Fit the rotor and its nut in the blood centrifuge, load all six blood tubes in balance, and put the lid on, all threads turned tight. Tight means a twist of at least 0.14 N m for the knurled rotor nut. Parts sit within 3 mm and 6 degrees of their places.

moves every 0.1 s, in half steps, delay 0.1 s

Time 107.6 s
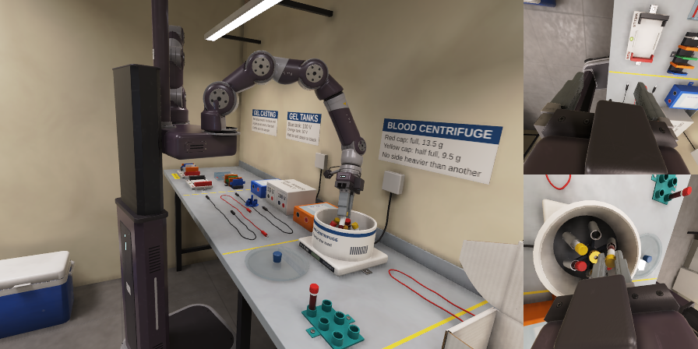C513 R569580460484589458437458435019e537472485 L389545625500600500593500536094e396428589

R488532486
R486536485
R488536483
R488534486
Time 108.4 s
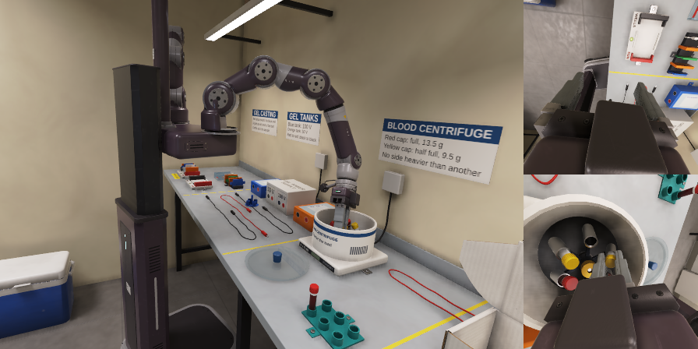C513 R566591456485589457437458435019e539480482 L389545625500600500593500536094e396429589

R495502496500500503510
R495502496500500503506
hold
hold
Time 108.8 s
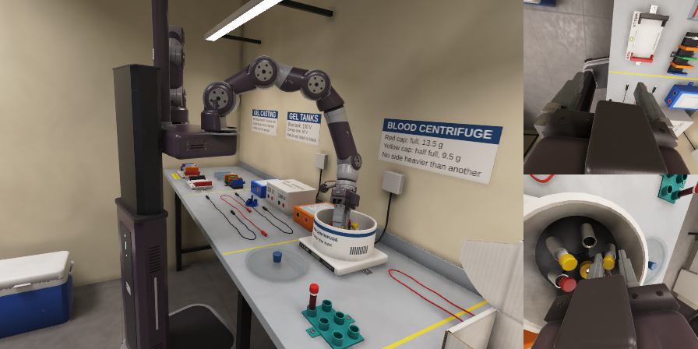C513 R565591456484589458437458435025e540481482 L389545625500600500593500536094e397429589

R500492503
R508466513
R512440517501502498509
R499432492503510492500
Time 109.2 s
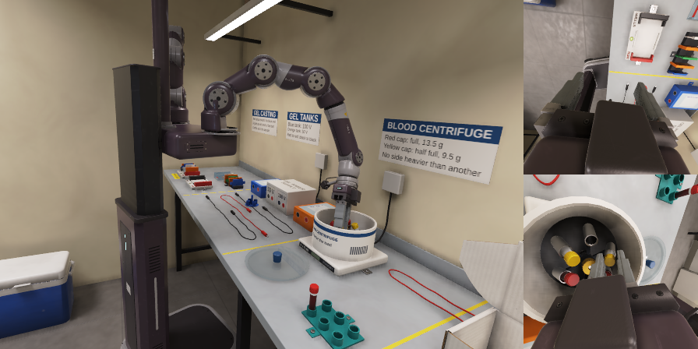C513 R567587457484589458437458435025e539478483 L389544625500600500593500536094e397429589

R483438457507518488500
R467460425509524484500
R456486406509528484500
R452498401509528484500
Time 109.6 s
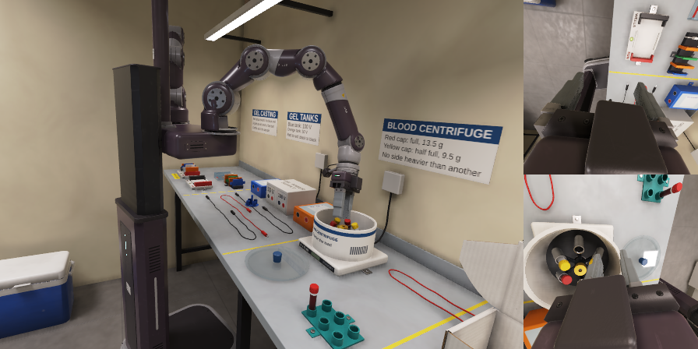C513 R562576446488593464424468443034e534465476 L389545625500600500593500536094e396429589

R452498401509528484500
R452498401509528484500
R452498401509528484500
R453498399511528486500
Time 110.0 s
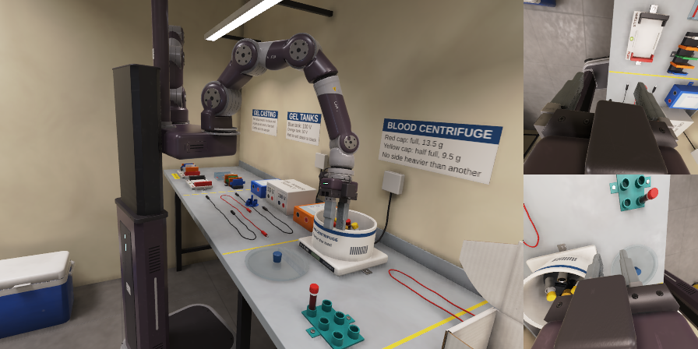C513 R551577425493596474411482459034e526462458 L389544625500600500593500536094e396429589

R453498399510528487500
R453500399508528489500
R454504402510528490500
R458518410510528490500
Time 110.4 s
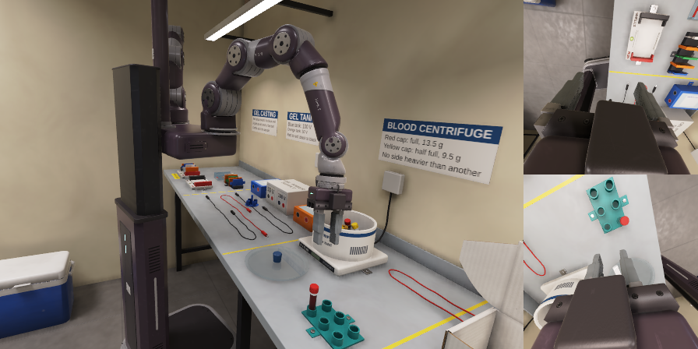C513 R541577403497599483403494477034e517462441 L389544625500600500593500536094e396429589

R464534422509524492500
R478552453504514495500
R492560484
R499540502
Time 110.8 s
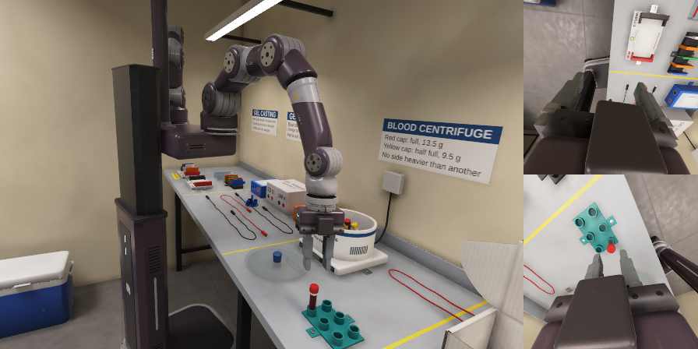C513 R534586390501599490400500491034e510470428 L389544625500600500593500536094e396429589

R502514504
hold
R499498504500500500500
hold
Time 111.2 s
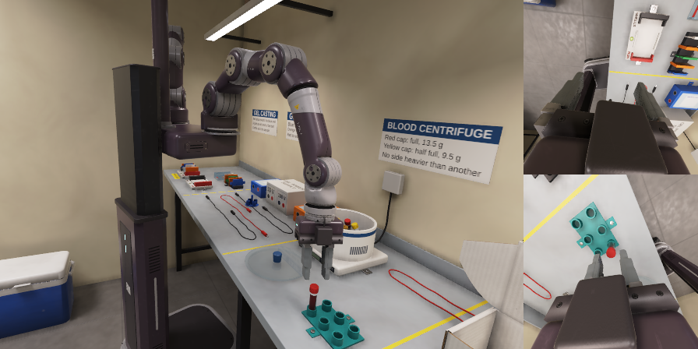C513 R534589390501599489400500491034e511475427 L389544625500600500593500536094e397429589

hold
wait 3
R500498503
R502498504
hold
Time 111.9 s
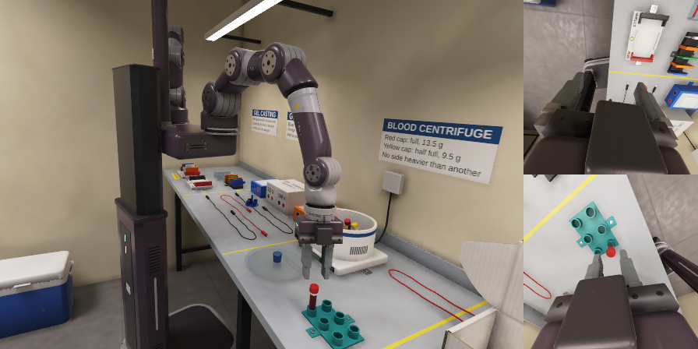C513 R534589390501599489400500491034e511475427 L389544625500600500593500536094e396429589

hold
hold
R499520502
R498540503503500500500
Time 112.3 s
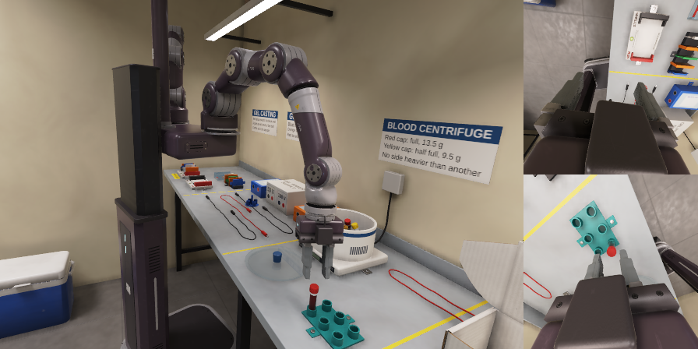C513 R535590390501599489400500491034e511475427 L389544625500600500593500536094e396429589

R499546502
R500540500
R499524502
hold
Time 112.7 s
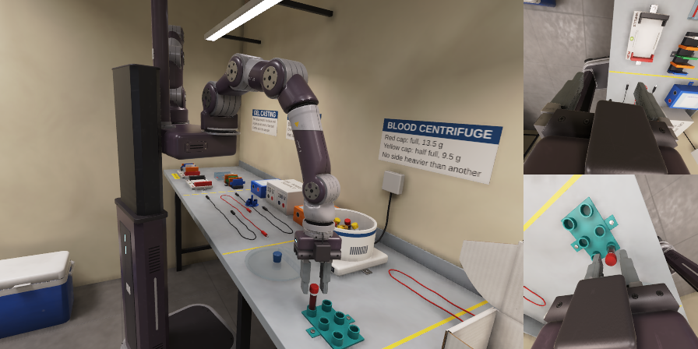C513 R535600390501600491400500491034e512483425 L389544625500600500593500536094e396429589

hold
R499498502500500500482
R499498502
hold
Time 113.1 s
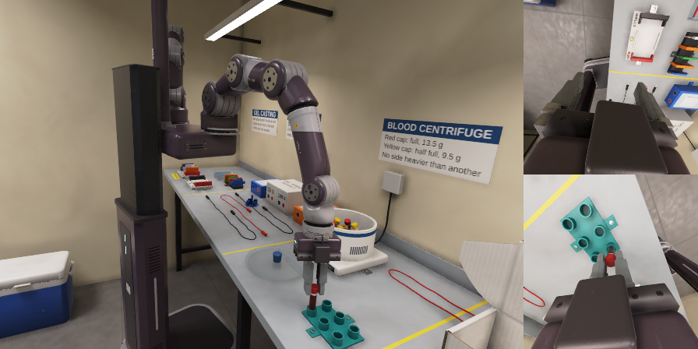C513 R535600390501600491400500491019e512484425 L389544625500600500593500536094e397429589

hold
R499498502500500500495
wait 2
R500466500
R500430500
R500404500
